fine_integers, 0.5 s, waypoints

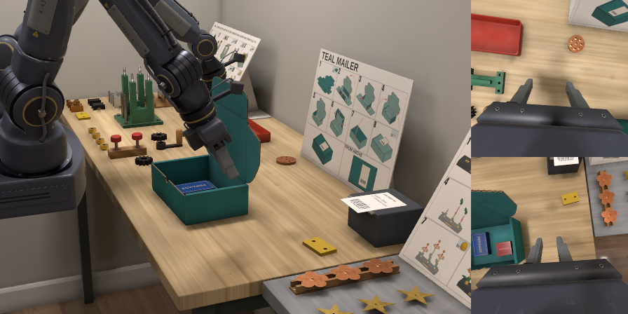R 419 -379 162, 44 0 -90, 1 -100 0, 28. L 596 109 116, 35 3 -94, 7 -100 0, 68. Base. Camera -16 -1617 640, 32 89 -33, 94 -34 0
41879,-37938,16192,30601,105,7098,2798,59574,10932,11646,-30740,-1039,-5623,6806,0,0,0

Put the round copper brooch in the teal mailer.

41875,-37954,16185,30610,101,7099,2798,71519,4760,10167,-30806,-983,-5470,6806,4,3,0
